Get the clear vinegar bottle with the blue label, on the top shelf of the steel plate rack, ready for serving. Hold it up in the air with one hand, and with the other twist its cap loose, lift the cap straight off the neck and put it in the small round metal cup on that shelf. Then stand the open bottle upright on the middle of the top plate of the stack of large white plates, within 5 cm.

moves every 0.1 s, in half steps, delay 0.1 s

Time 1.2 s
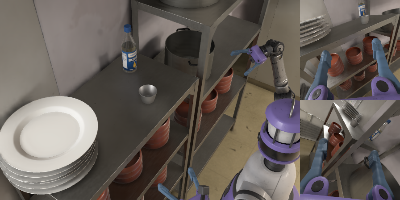C545 R601731542413507451453461579100e677800553 L520728389450507587587497550100e524794309

hold
R500496500 L500496500
R500484500e500484500 L500484500e500484500
R500468500e498470499 L500468500e499470502
R500456500e500456500 L500456500e499456502
R500448500e504448501 L500448500e504446495
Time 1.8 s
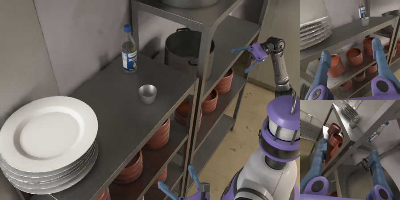C545 R601724542413507451453461579100e677794553 L520722389450507587587497550100e525787309

R500448500e506446502 L500446500e504444493
R500454500e502454501 L500456500e503454497
R500458500e500460500 L500460500e500460500
R500462500e498462499 L500462500e499462502
R500462500e498462499 L500460500e499462502
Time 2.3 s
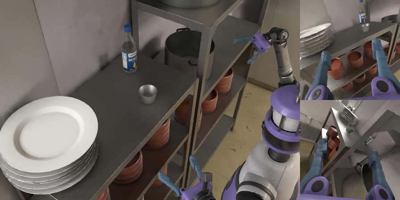C545 R601711542413507451452461579100e678781553 L520709389450507587587497550100e525774308

R500458500e498460499 L500458500e497460501
R500464500e498464499 L500464500e496466505
R500476500e494478498 L500476500e495478509
hold
hold
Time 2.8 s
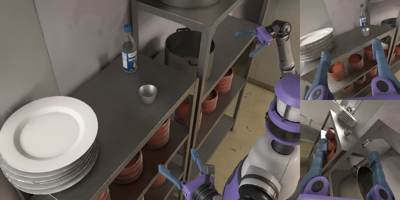C545 R601704541413507451453461579100e677774553 L520701389450507587587497550100e524767309

hold
hold
hold
R487496494498496499500
R470494484494494500500
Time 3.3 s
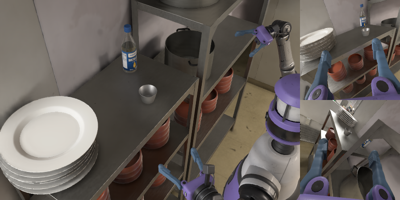C545 R600704541414507450451462579100e677773553 L520701390450507587587497550100e525767309

R453490465490492499500
R439486450486490497500
R433484435482492496500
R431484428481498494500
R434488427482506490500e490452509
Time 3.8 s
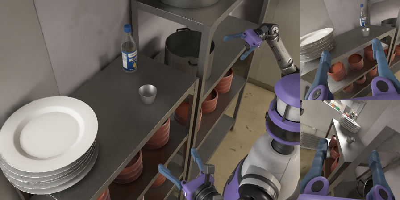C545 R584700527417503444445474580100e679761555 L520701390450507586587497550100e525767309

R435490430483512488500e456478519
R427492435485518489500e431480523
R420494442485524487500
R419496452485528487500
R420500463487530487500
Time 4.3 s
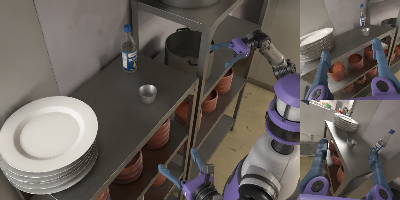C545 R563699510409507459459492591100e662753560 L520701390450507586587497550100e525767309

R419504477490532486500
R417506489492532487500
R416506499493534489500
R416508506495536490500
R415510516495536490500
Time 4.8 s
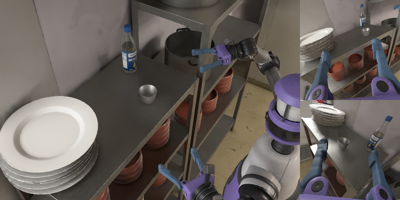C545 R541701508402516487487502599100e638742559 L520701390450507586587497550100e525767309

R413512521496534492500
R413514526498536493500
R414514530498536493500
R415514535499536496500e436470470
R416514537501536498500e441470468
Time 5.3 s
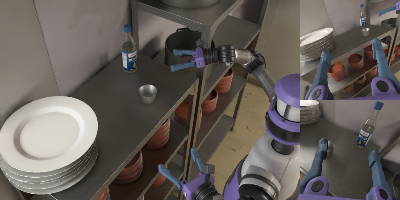C545 R517705515405524518520504598100e618735552 L520701389450507586587497550100e524767309

R421514541501536498500e440478465
R422514543503536499500e437482460
R428512544504536501500
R435512542506536502500
R446510537507534504500
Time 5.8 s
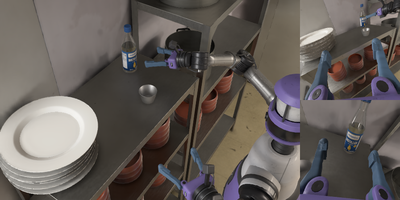C545 R497708526416523549551502586100e602730542 L520701390450507586587497550100e525767309

R458506530506532506500
R474504521506524506500
R485502512505514504500e487486483
R496500507503508503500
hold
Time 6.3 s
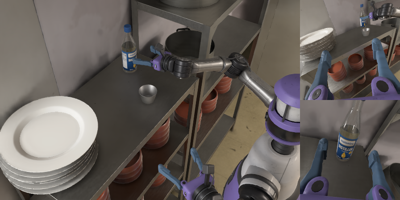C545 R490709532426517565566500575100e595728535 L520701389450507587587497550100e525767309

hold
hold
R487504508e499490496
R473506518e497484491
R451506532e484490480
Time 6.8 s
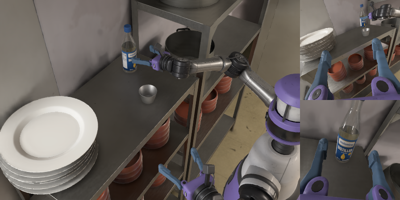C545 R487710534426517565566500575100e595726534 L520701390450507587587497550100e524767309

R436510546
R435514550
R442514546e475496468
R459508535e482490473
R476502521
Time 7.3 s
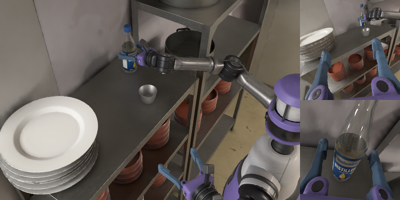C545 R472713545426517565566500575100e588726526 L519701390450507586587497550100e525767309

R486502510
hold
hold
R503500499500500500460
R502500501500500500460
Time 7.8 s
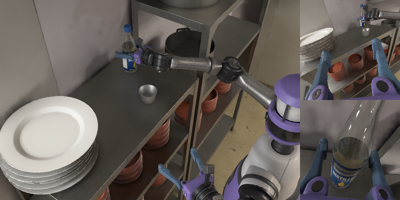C545 R470713547426517565566500575100e587726525 L520701389450507587587497550100e525767309

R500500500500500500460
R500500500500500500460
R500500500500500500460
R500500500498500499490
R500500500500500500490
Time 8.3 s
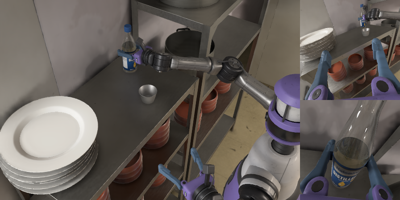C545 R470713547426517565566500575067e587726525 L520701389450507587587497550100e525767309

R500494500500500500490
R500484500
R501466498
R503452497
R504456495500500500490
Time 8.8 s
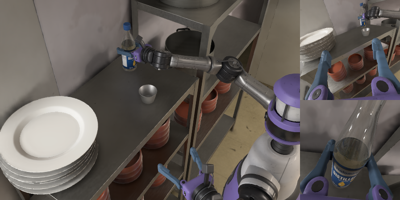C545 R470707547426517565566500575068e586724522 L519701390450507587587497550100e525767309

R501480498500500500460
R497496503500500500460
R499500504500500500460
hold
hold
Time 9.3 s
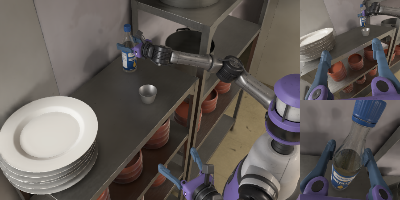C545 R470704547426517565566500575068e586722521 L520701390450507587587497550100e525767309

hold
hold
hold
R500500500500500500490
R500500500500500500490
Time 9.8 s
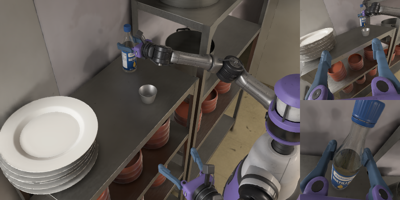C545 R470704547426517565566500575063e586722521 L520701389450507587587497550100e525767309

R500500500500500500519
hold
hold
hold
hold
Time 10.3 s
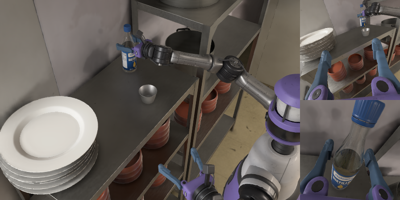C545 R470704547426517565566500575082e586722521 L520701390450507587587497550100e525767309

hold
R500502500
R500508500
R503518499
R505528497
R505534497
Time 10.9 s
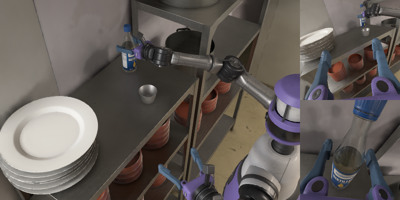C545 R471708546426517565566500575082e587724523 L520701389450507587587497550100e525767309

R503532499
R501522498
R501512498
hold
hold
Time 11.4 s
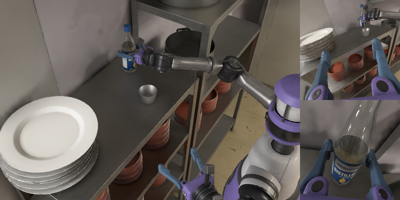C545 R471713546426517565566500575082e588726526 L520701389450507587587497550100e525767309

R500500500500500500460
R500500500500500500460
R500500500500500500460
R500500500500500500460
R500500500500500500460
R500500500500500500490
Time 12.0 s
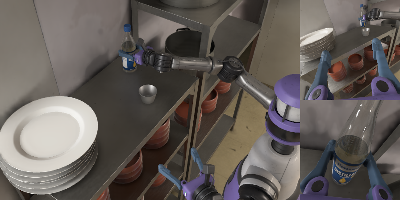C545 R471713546426517565566500575065e588726526 L520701389450507587587497550100e525767309

R500498500500500500490
R500492500500500500490
R500482500
R502466501500500500500
R503452497
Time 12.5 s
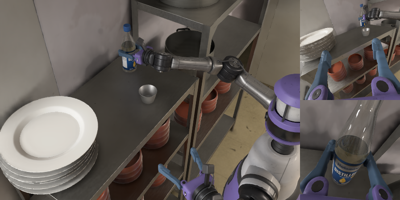C545 R471712546426518565566500575065e587725524 L519701390450507587587497550100e525767309

R504454495
R504470495
R502486501
hold
R503494499
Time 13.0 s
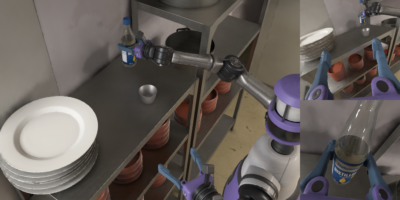C545 R471704546426518565566500575065e586722522 L519701390450507587587497550100e525767309

hold
hold
hold
R503496499
hold
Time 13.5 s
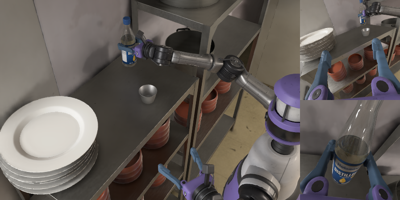C545 R471704546426517565566500575065e587722522 L519701390450507587587497550100e525767309

hold
R511490485500494500500 L500504506500504500500
R521484469501488498500 L499508516500510500500
R537476451499480497500 L499514529498518499500
R549474434497474497500 L497520539496526499500
